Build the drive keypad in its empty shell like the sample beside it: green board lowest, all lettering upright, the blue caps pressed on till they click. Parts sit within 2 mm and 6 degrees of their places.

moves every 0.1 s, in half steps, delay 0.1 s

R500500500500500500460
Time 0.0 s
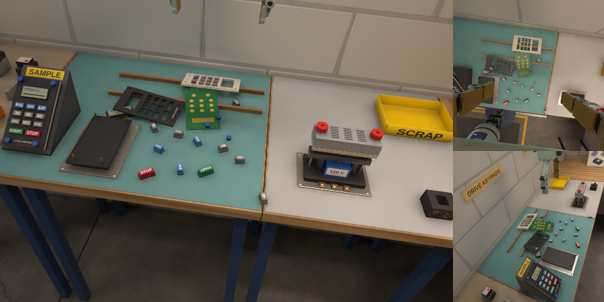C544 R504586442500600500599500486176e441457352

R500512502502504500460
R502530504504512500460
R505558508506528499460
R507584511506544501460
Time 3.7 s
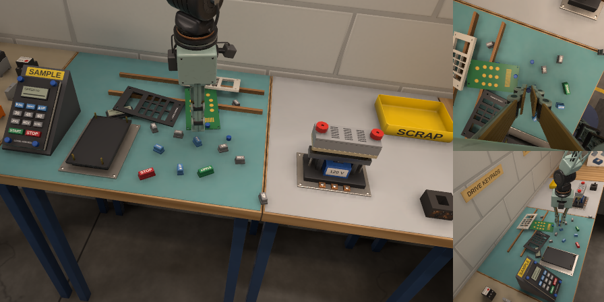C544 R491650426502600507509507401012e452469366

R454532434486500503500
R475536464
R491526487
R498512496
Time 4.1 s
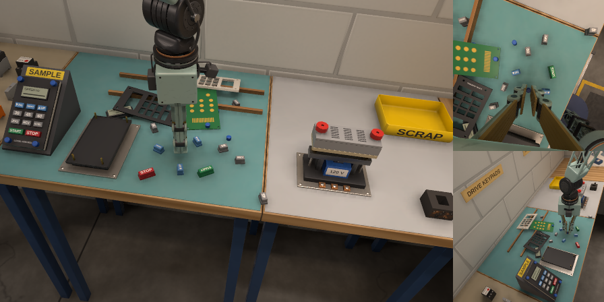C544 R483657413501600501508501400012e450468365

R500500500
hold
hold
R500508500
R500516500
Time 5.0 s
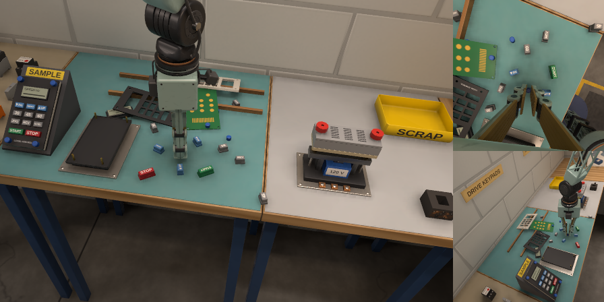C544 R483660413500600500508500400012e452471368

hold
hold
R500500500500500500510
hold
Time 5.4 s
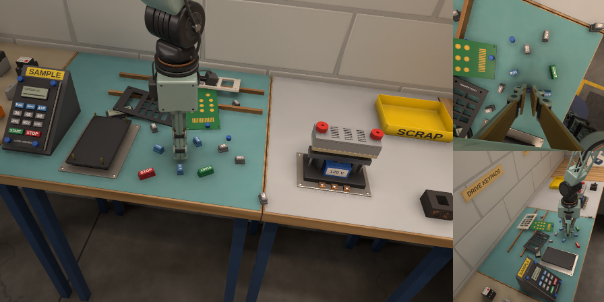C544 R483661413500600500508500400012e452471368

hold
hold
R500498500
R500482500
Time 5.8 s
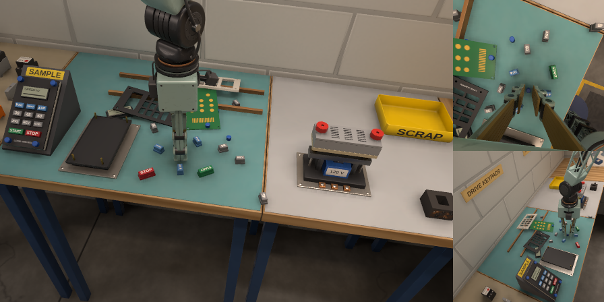C544 R483660413500600500508500400022e452471368

R505462506500500500504
R517450529504500500500
R531450553508500499500
R545468576510500499500
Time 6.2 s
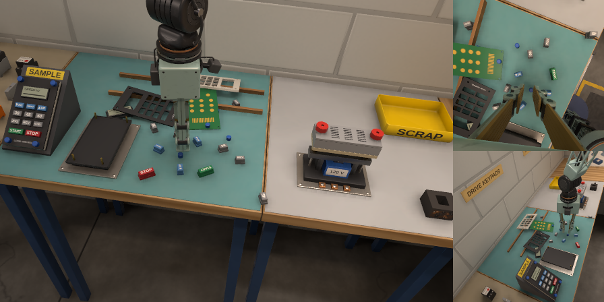C544 R485652417501600502508502400027e450468365

R552486590510500499500
R552508592510500499500
R545518580512500499500
R531524553
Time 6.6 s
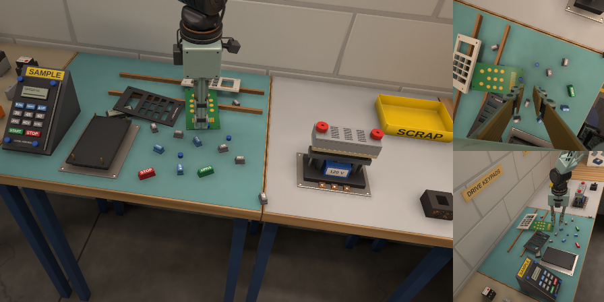C544 R496650435501600508509508401027e453472368

R519526530508500497500
R507518511
hold
hold
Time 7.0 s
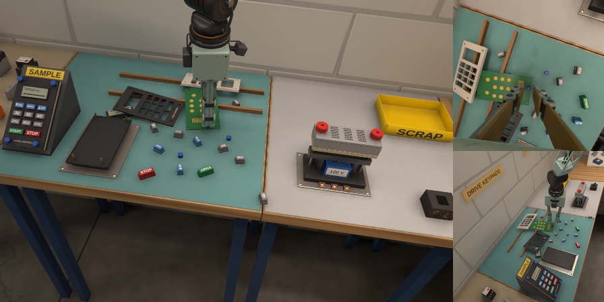C544 R500654441501599511509511401027e457477373

R498502498
hold
R500512502
R500522504
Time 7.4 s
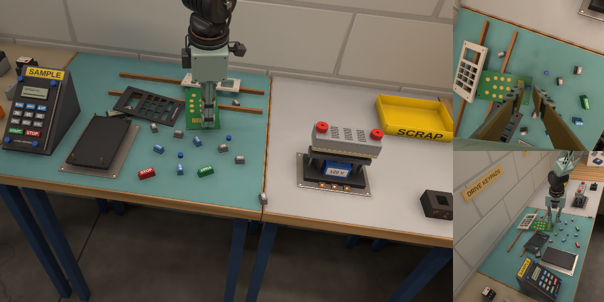C544 R500655441502599512509512401027e457477373

R500526504
R498518500500500500482
R500510500
R500504500
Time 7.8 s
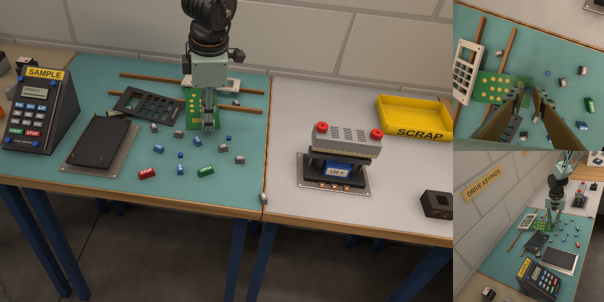C544 R499659441502599512509512401027e458479375

hold
hold
hold
R500496500
R496476498
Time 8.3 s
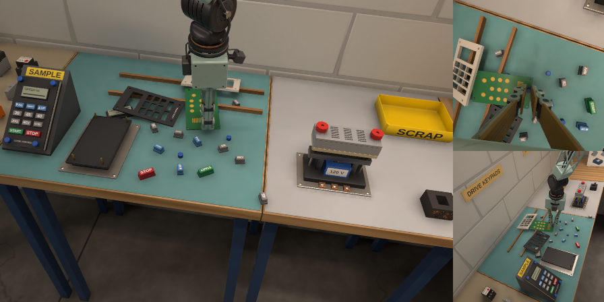C544 R500659441502599512509512401013e458480375

R483456493
R448454479496500500500
R411466466490500501500
R388482458488500501500
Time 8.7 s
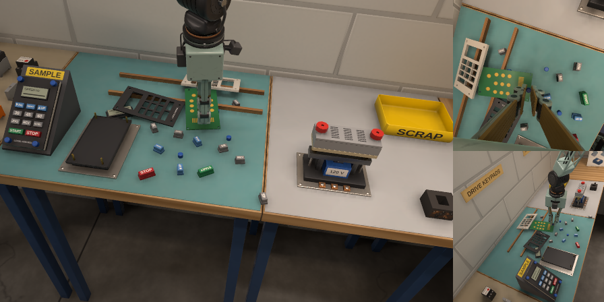C544 R495652439502599512509512401013e453474371

R381494454486498503500
R385512454486498505500
R396522459486500505500
R427532472
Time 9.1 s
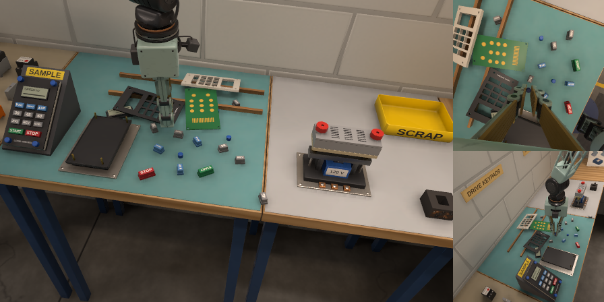C544 R473650432503600506509505401013e439467370

R463536485494500505500
R487526493
hold
hold
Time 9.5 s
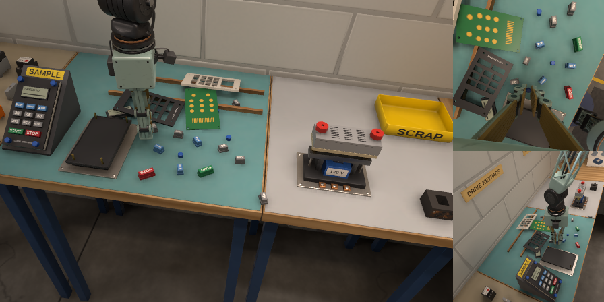C544 R460656426501600500509500400013e435469375

hold
R500510500
R500516498
R500518500
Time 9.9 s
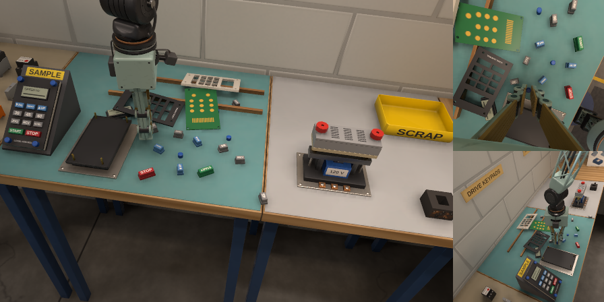C544 R460657426500600500509500400013e436469375

R500512500
R500508500
hold
R500500500
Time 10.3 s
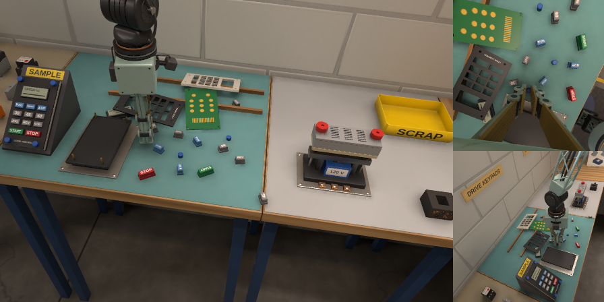C544 R460660426500600500509500400013e437471377

hold
R500500500500500500510
R500500500500500500509
hold
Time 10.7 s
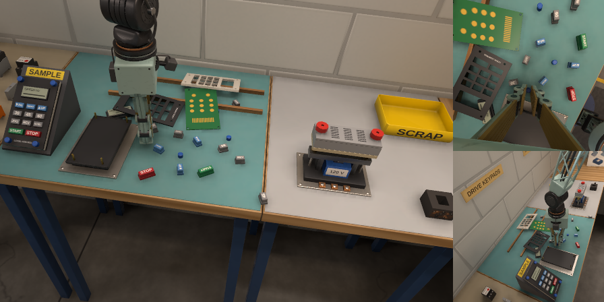C544 R460660426500600500509500400013e437471377

hold
R500496500
R500480500
R500460502500500500540
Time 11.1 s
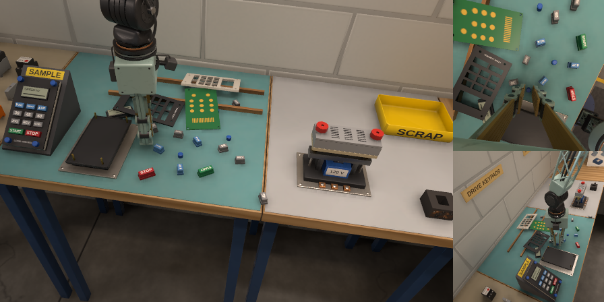C544 R460660426500600500509500400022e436471377

R501434508502504502540
R498420520502510504540
R497426553505516506540
R496448587507522507540
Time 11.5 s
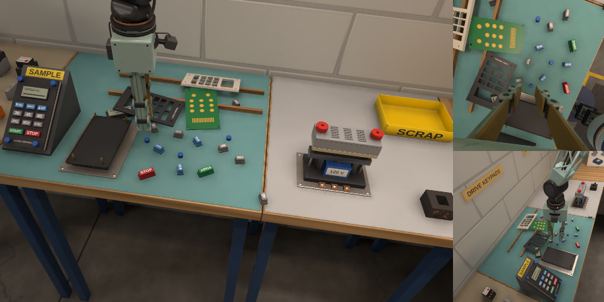C544 R460645429499600502504502400046e433464369

R494480609507528509540
R492508613507530509540
R493546597507526509539
R496570571509522507500
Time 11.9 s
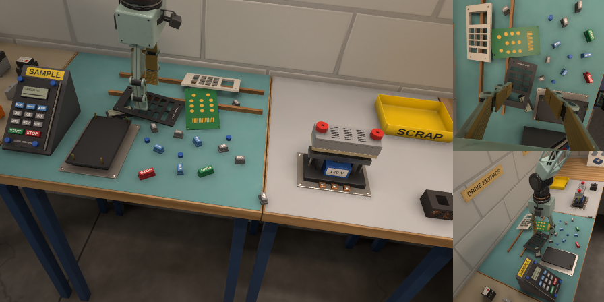C544 R458642452494600506484505401104e432467374

R499568538510514505500
R499552516508508503500
R500528502
hold
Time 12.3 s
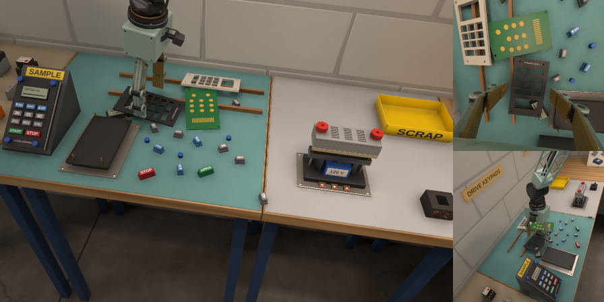C544 R458654458492599509475507404121e436477384

hold
hold
hold
hold
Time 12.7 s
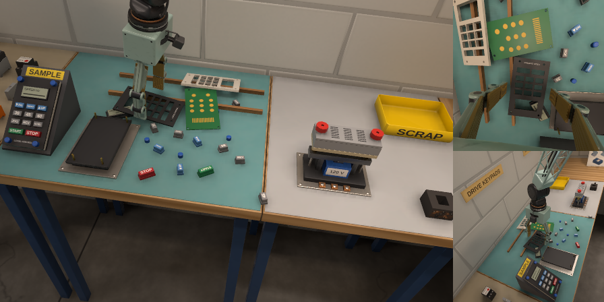C544 R458655458491599511474508404121e437477384

R498510502
R496518504
R496520504
R498516502502500500478
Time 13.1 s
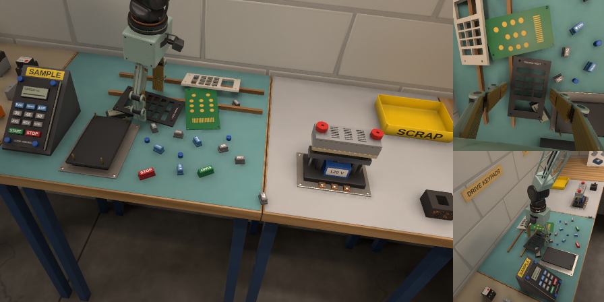C544 R458658459491599511474508404121e437478386

R500508500
hold
hold
hold
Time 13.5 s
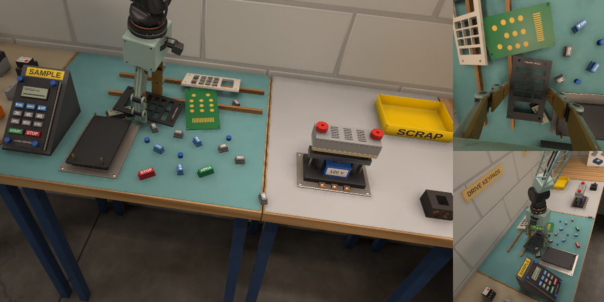C544 R457659459491599512474509404108e437479387

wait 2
R498498500
R496492500
R496476504
R497464512498504500500
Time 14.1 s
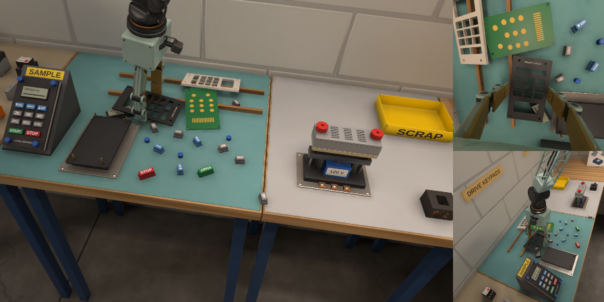C544 R457658459492599512474509404104e437479386

R498470524494524501500
R497486536490544501500
R498494540490556501500
R497496538492560501500
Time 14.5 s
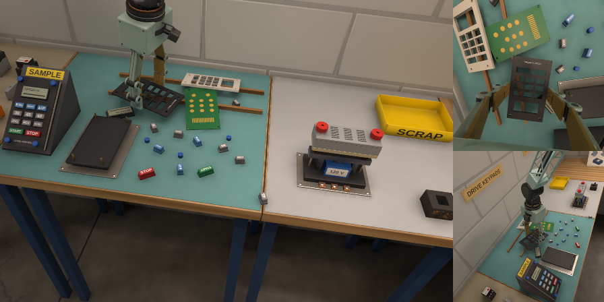C544 R457653465493599508453504412104e434478386

R497496536494564501500
R497498536494566501500
R497500536494566499500
R497502536494566499500
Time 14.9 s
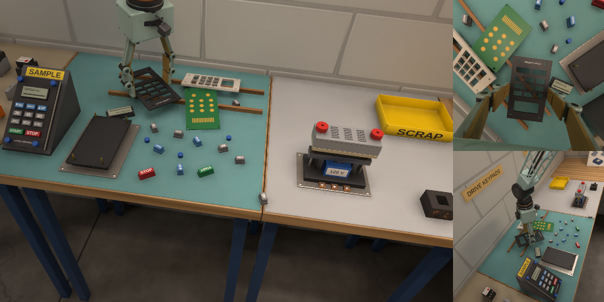C544 R456652473495600505417499444104e432482391

R497504538496568498500
R498504540496566496500
R496512541496554496500
R495518537496538496500
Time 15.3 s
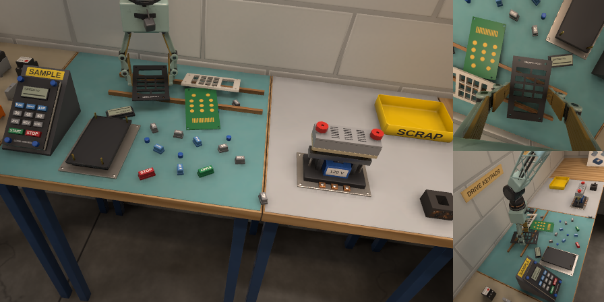C544 R456653481498600501400498490104e430487397

R498518524500522498500
R499510512
hold
hold
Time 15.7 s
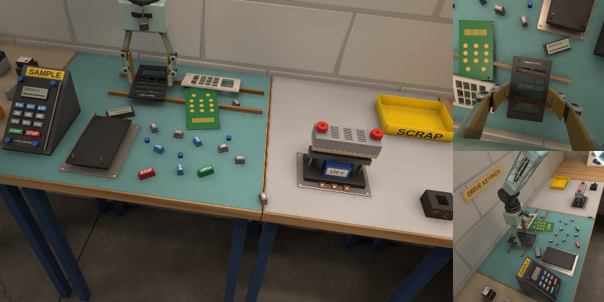C544 R455656486500600500400500504104e429492402

R500502498
R500508500
R500514502
R500518502
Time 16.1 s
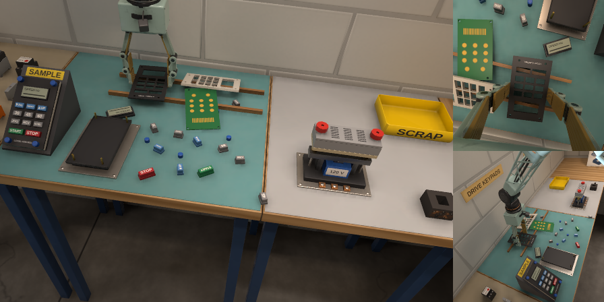C544 R455657486500600500400500504104e429492402

R500514500
R500508500
hold
hold
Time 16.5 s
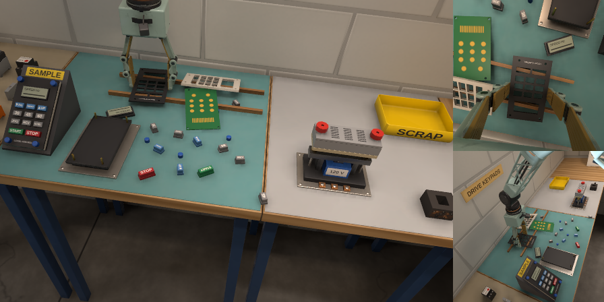C544 R455659486500600500400500504104e430494403

R500502500500500500511
hold
hold
hold
hold
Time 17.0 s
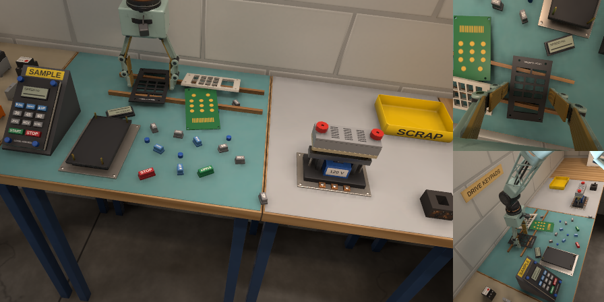C544 R455660486500600500400500504116e429494403

hold
R500496500
R500480500
R502462498500500500496
R513444489
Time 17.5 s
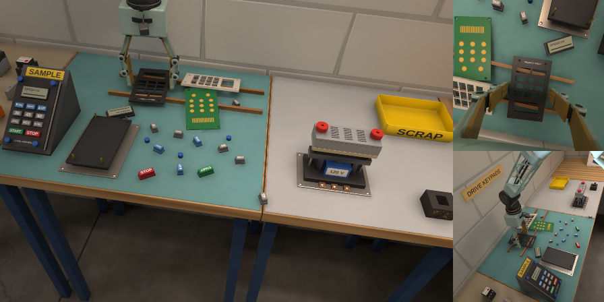C544 R455658486500600500400500504116e429493403

R530440475502498500500
R556452453504496500500
R579472435506494499500
R592490426506492499500
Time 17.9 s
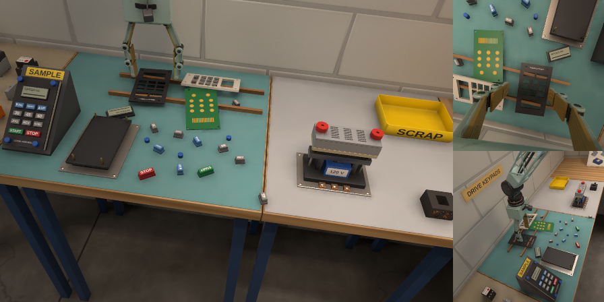C544 R459647482500600502400500503112e431484394

R594496423506492497500
R592504424506492497500
R588510426504492498500
R580528433504492498500
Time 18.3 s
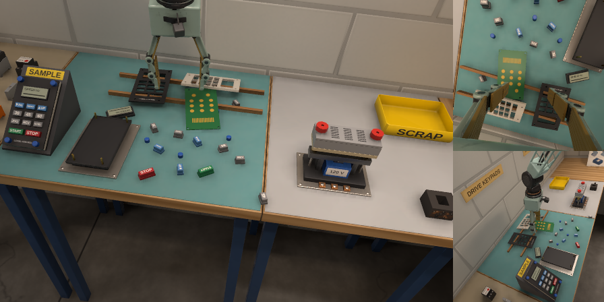C544 R479645466501600508400501497112e443478382

R563546446504494496500
R539550468502496496500
R515542487
R502526498
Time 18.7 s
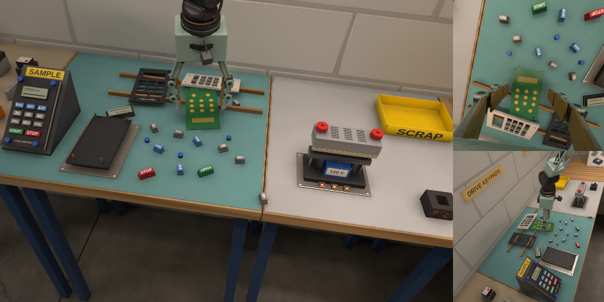C544 R494652453501599512400502492112e453479378

R500508500500500498500
hold
hold
R500510502
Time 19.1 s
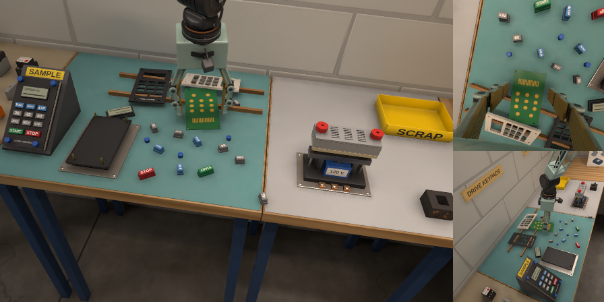C544 R495656452502599512400503491112e454481379

R502518502
R502522502
R500516500500500500478
R500508500
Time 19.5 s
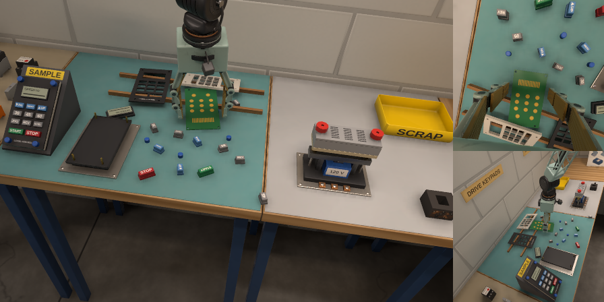C544 R496659452502599512400503491112e455483381

hold
hold
hold
hold
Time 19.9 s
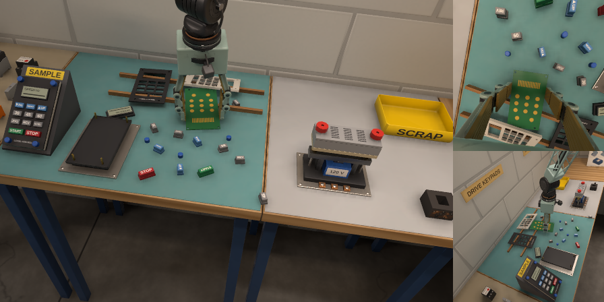C544 R496661452502599512400503491095e455483381

hold
R501496494496500500500
R501492488492500501500
R501488484490500503500
R503486484488502501500
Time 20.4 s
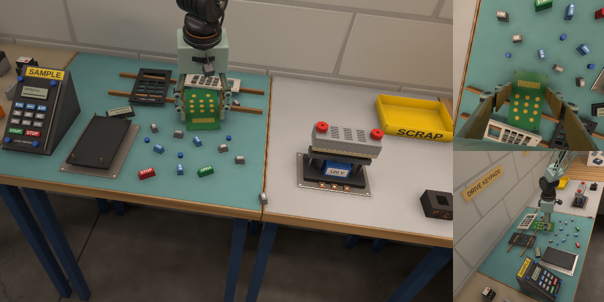C544 R496660451501600509400502491095e455483381

R505486484488500501500
R501486486490500501500
R499474492
R492460497498492500500
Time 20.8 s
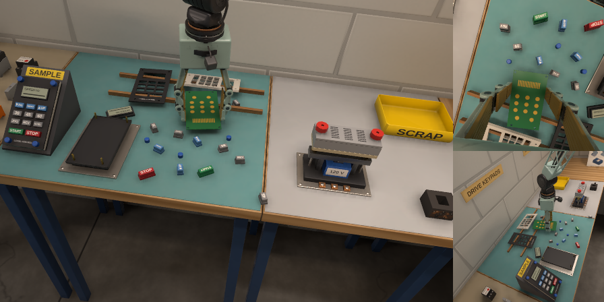C544 R496657448500600502400500491095e455483381

R471454491500464500500
R450460484498436500500
R442470481498424498500
R442486483498422500500
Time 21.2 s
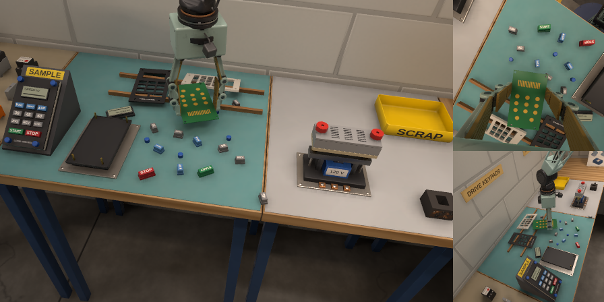C544 R490648445500600502406501466095e449476377

R446496483498420502500
R450498482498420502500
R452498484498420502500
R454500484498422500500
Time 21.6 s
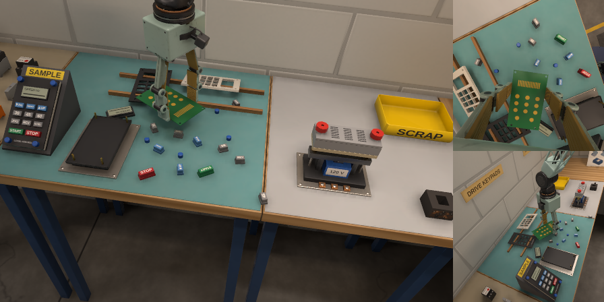C544 R480646442501600501436502423095e442471374

R455500486498422500500
R457500486498420502500
R457500486498420502500
R457500486498420502500
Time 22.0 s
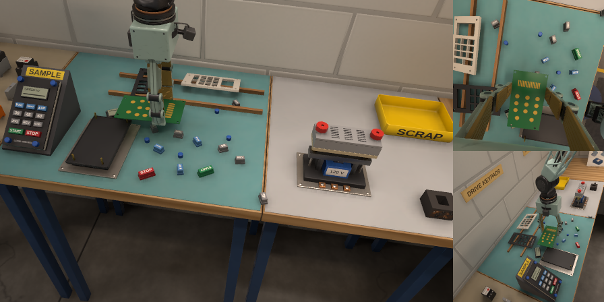C544 R470646439501600501491501400095e436468373

R454498484498420500500
R454500484498420500500
R450500484498420502500
R448500485500422502500
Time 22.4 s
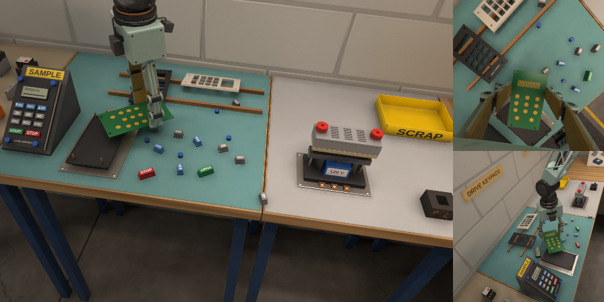C544 R460646436501600501550500413095e431465372

R444500481498422502500
R438500479498422502500
R430504476498434502500
R423506475498450502500
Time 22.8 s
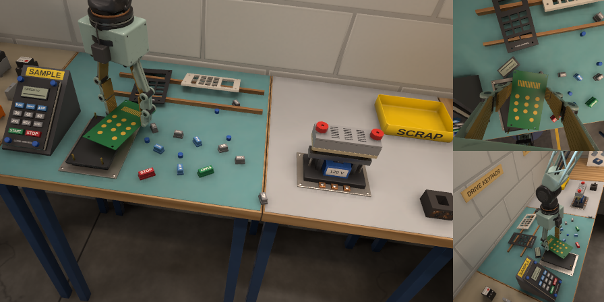C544 R447646432501600501593499463095e424463371

R438514479498474502500
R461518485498492502500
R483514493
hold
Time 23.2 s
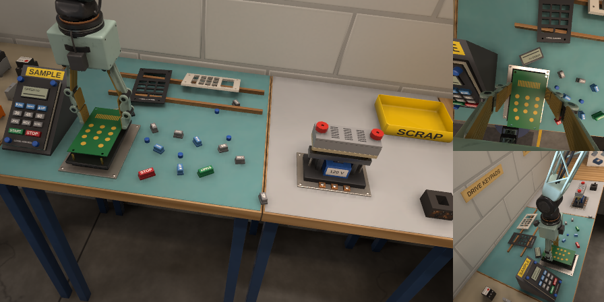C544 R434649427502600500599498487095e417461372

hold
hold
R500510502
R500522502500500500500
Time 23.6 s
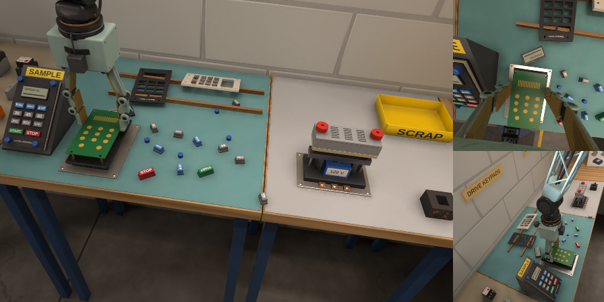C544 R433650427500600500599500486095e417462372

R500526502
R500522500
R500512500
hold
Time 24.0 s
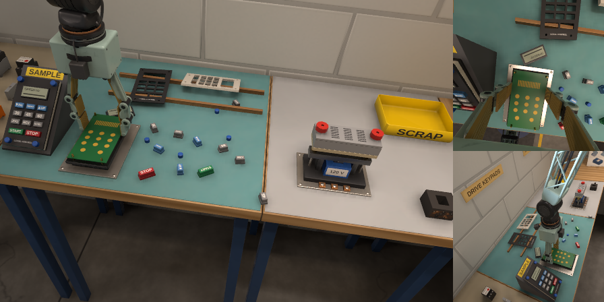C544 R433654427500600500599500486095e418465376

hold
hold
R500500500500498500512
hold
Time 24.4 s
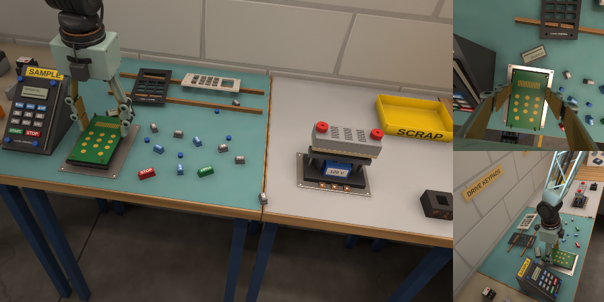C544 R433655427500600500599500486095e418465376

hold
hold
R500498500
R500480500
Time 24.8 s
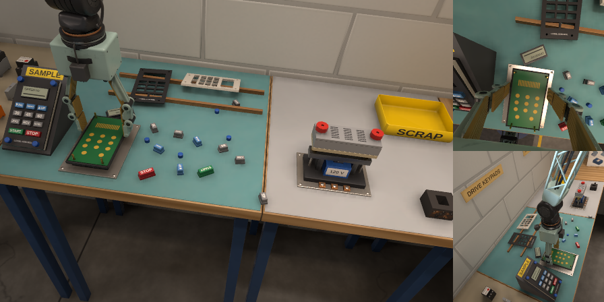C544 R433655427500600500599500487107e419465376

R504462504500502500508
R522450520500512500500
R544452542500524500500
R566468564498534500500
